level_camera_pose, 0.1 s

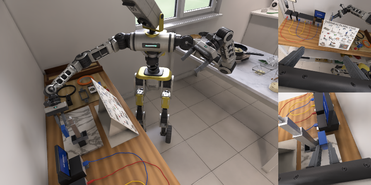R -468 666 544, 32 73 -61, -89 0 -46, 19. L 242 403 702, -77 59 -24, -35 -8 93, 110. Base. Camera 849, -3 64 77, 100 5 0
R383666386532573439411500454019 L560601425423559476465492593110 B500500500

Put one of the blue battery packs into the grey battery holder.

R384667386532573439411500454000
